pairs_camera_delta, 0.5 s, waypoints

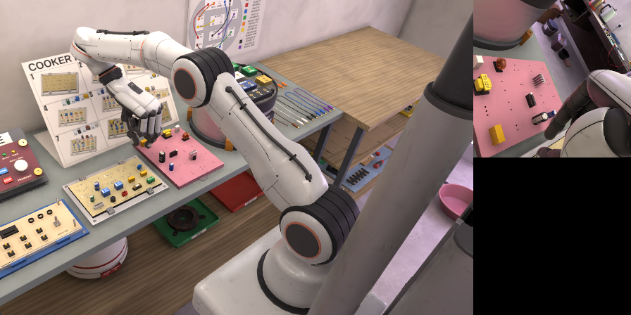R -276 -47 1118, -13 88 46, 98 17 -5, 3, tips 21 49 176, 22 84 178, 9 62 105, -14 58 93, -31 57 83. Base. Camera 780, 15 -76 -64

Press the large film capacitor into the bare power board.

position x=-3 y=-30 z=+36 rotation rx=+14.7 ry=-28.2 rz=-21.2 grip=+1 thumb thumb_x=+0 thumb_y=+1 thumb_z=+0 index index_x=+0 index_y=+0 index_z=+0 middle middle_x=+0 middle_y=+0 middle_z=+1 ring ring_x=+0 ring_y=+0 ring_z=+1 little little_x=+1 little_y=-1 little_z=+2 | base forward=+0 left=+0 turn_left=+0.0
